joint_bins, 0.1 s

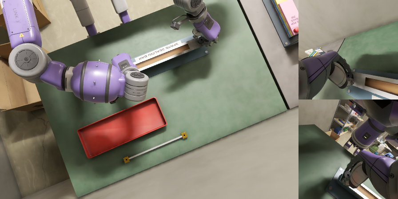R joints 121 13 -98 75 125 -102 -121, 441 -17 70, 0 1 -100, -100 -7 0, 21, tips 16 28 124, 21 64 125, 4 64 125, -12 60 122. L joints 136 73 -115 134 51 -88 105, 444 304 71, 0 -1 -100, -76 -64 0, 21, tips 16 -28 124, 21 -63 125, 4 -64 125, -12 -59 122. Torso joints 383. Base. Camera 649 -2 933, -8 4 -100, 38 92 1

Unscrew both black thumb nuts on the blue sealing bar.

129 132 128 130 133 134 139 58 128 127 128 128 128 128 128 129 128 128 129 128 130 134 127 132 123 136 112 57 128 129 128 128 127 128 128 127 128 128 128 128 127 128 128 128
